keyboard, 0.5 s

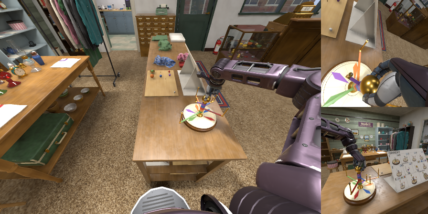R 261 406 448, -14 97 -22, 55 26 79, 38, tips 13 14 105, 20 65 105, 5 65 106, -8 34 48, -18 34 43. Base. Head -10 47. Camera 587, 0 73 68, 100 0 0

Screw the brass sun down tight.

> r2 e9 z8 thumb -1 -18 2 index 1 11 1 middle 0 14 2 little 0 0 1
